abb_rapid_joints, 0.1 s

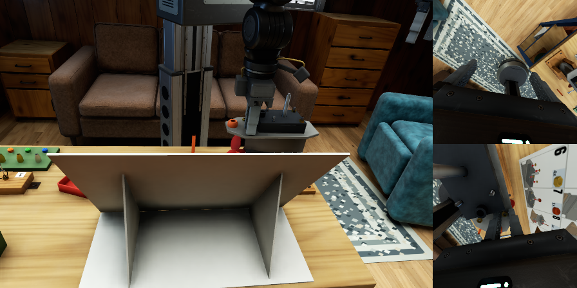R joints 107 27 -127 104 -58 8 -72, 518 -233 185, 0 0 -100, 83 -56 0, 17. L joints 123 22 -129 78 -72 35 141, 608 280 368, 0 0 -100, 0 -100 0, 110. Torso joints 813. Base. Camera 899 -651 484, -64 55 -54, 60 79 8
T_ROB_R: MoveAbsJ [106.8,26.8,-126.9,104.0,-58.3,7.8,-71.7], vmax, fine, tool0;
T_ROB_R: g_MoveTo 17.5;
T_ROB_L: MoveAbsJ [122.9,22.2,-129.2,77.9,-71.7,34.8,140.7], vmax, fine, tool0;
T_ROB_L: g_MoveTo 110.0;
Set_torso [813.4];
Set_base [0.0,0.0,0.0];

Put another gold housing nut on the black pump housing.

T_ROB_R: MoveAbsJ [106.5,26.8,-126.9,103.9,-58.2,7.6,-71.7], vmax, fine, tool0;
Set_base [0.2,0.0,0.0];
